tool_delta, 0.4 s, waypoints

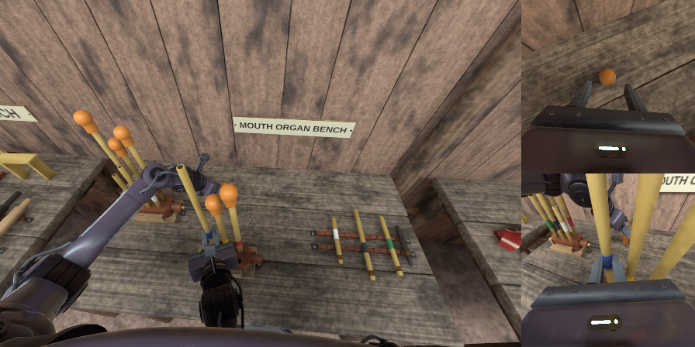R -144 561 250, -31 38 87, 94 0 33, 15. L -169 649 493, 33 81 49, 82 0 -57, 60. Base. Camera 732, 0 76 65, 100 0 0

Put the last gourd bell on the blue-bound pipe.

R499501500500500500485 L500499505 B500500500
